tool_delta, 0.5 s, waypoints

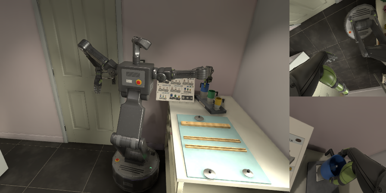R 643 621 1643, 0 100 1, 45 -1 89, 70, tips 15 7 125, 24 92 126, 6 91 125, -10 41 58, -22 41 52. L -429 623 1513, 12 30 -95, 19 -94 -27, 96, tips 15 12 123, 21 -106 124, 4 -106 125, -13 -107 122, -28 -104 102. Base. Camera 785, 1 42 91, 100 -2 0

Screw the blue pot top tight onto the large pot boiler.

R502499501500500579485t502529496i498484500m500484498r499503498l500500499 L500499500 B500500500
